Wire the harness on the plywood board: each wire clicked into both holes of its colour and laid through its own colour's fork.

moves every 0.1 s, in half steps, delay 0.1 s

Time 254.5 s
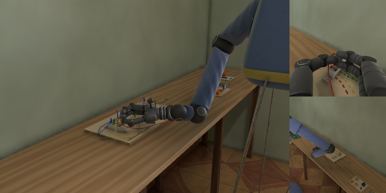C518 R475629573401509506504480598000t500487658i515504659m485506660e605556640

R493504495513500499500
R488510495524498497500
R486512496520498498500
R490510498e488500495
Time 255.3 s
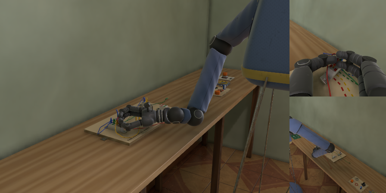C518 R471633573401509506503468595000t500487658i515504659m485506660e602557638

R497504497
R502506496
R507506496
R513508497
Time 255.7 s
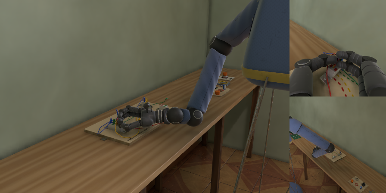C518 R471634573401509506503468595000t500487658i515505659m485506660e601558638

R510510496
R507510496t500504498i500497499m500495498
Rt500502498i500499500m500496498
hold
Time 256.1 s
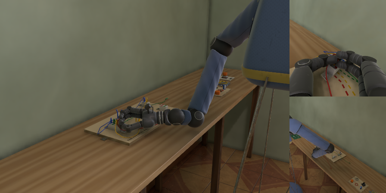C518 R472635573401509506503468595000t500487658i515504659m485506660e602559638

hold
R504506496
R504508496t500503499
R504510496
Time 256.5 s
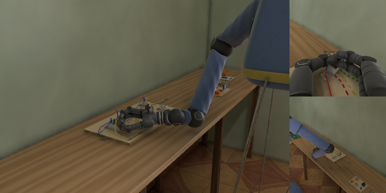C518 R472635573401509506503468595000t500487658i515504659m485506660e602559638

R503512495
R503514495
R504516496
R504514496
